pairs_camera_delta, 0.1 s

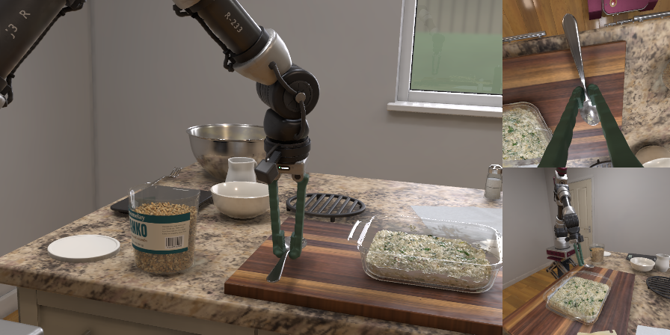R 58 126 1036, 2 92 39, -97 -8 24, 6. Camera 415, 3 -98 -22

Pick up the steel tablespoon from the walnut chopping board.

position x=-10 y=-34 z=-9 rotation rx=-5.8 ry=-5.8 rz=+0.0 grip=-6
